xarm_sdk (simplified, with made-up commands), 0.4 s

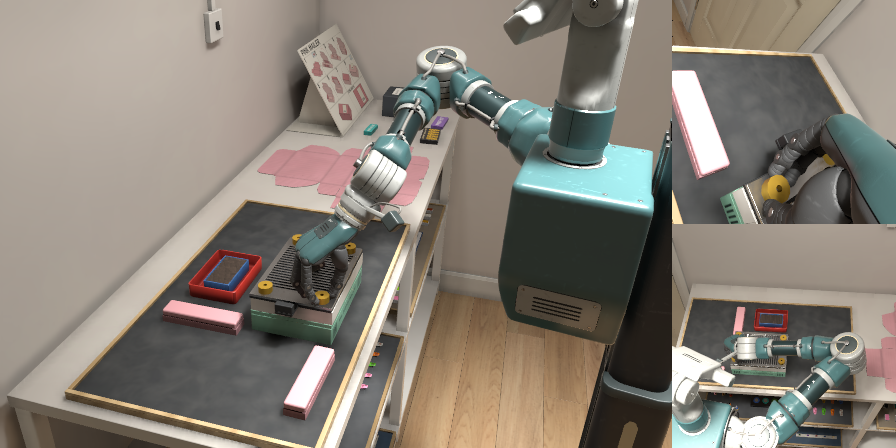R 408 25 110, -1 -1 -100, 71 70 -1, 18, tips 15 28 124, 24 61 126, 6 61 125, -10 42 56, -22 42 51. Base. Camera 21 855 743, 35 -81 -48, -91 -41 2
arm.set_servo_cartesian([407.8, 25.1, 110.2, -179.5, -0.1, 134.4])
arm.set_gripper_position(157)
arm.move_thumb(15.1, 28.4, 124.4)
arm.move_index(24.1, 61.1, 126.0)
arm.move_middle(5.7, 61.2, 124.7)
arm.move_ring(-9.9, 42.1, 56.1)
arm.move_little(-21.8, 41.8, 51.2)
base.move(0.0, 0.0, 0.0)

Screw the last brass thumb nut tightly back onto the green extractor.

arm.set_servo_cartesian([407.3, 25.8, 109.8, -180.1, -0.4, 86.7])
arm.set_gripper_position(28)
arm.move_thumb(18.8, 47.0, 118.5)
arm.move_index(22.1, 50.9, 122.7)
arm.move_middle(5.5, 54.8, 122.0)
arm.move_ring(-10.4, 41.7, 56.7)
arm.move_little(-21.2, 41.0, 51.4)
